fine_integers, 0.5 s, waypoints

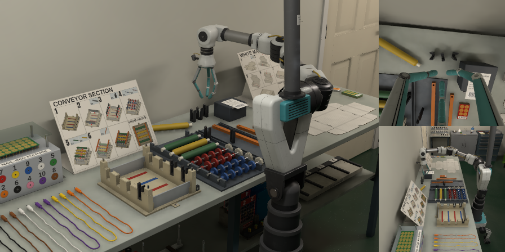R 715 -276 135, -1 1 -100, -42 -91 0, 27, tips 0 -20 200, 18 10 200, -17 10 200. Base. Camera -1076 1432 1033, 69 -61 -39, -67 -75 1
71496,-27573,13532,-30660,6678,129,2740,0,-1994,19959,1751,1027,19962,-1733,1009,19975,0,0,0

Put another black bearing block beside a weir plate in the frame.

74901,-32176,8451,-30150,8735,34,2755,0,-2038,20005,1742,1039,20011,-1684,950,19985,-11,-8,-1
